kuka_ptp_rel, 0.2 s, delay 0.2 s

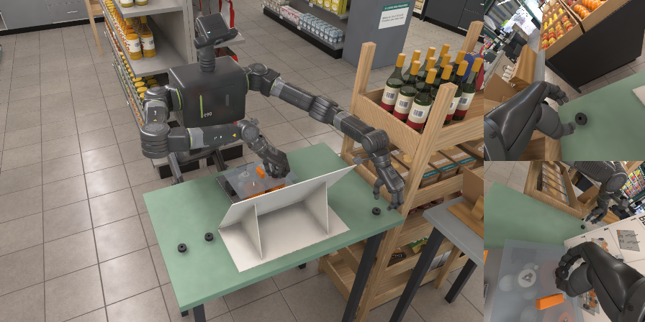R joints 102 21 -96 104 77 -52 33, 448 72 97, 0 0 -100, 55 83 0, 22, tips 16 29 124, 24 65 125, 6 66 125, -10 40 64, -21 39 58. L joints 81 29 -56 42 52 -63 15, 728 351 67, 0 0 -100, -99 -13 0, 45, tips 15 -17 124, 23 -76 126, 6 -77 126, -10 -40 66, -22 -39 60. Torso joints 259. Base. Camera 1319 -509 992, -70 35 -63, 46 89 -1

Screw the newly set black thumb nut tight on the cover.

R: PTP_REL {A1 -0.33, A2 -5.97, A3 0.85, A4 -0.58, A5 -5.04, A6 -16.03, A7 24.16}
R: GRIP(6.0)
R: SET_thumb({thumb_x -0.3, thumb_y -0.4, thumb_z 0.8})
R: SET_index({index_x 0.0, index_y -0.1, index_z 0.9})
R: SET_ring({ring_x 0.0, ring_y 0.0, ring_z -1.2})
R: SET_little({little_x -0.6, little_y 0.0, little_z -1.7})
L: GRIP(44.5)
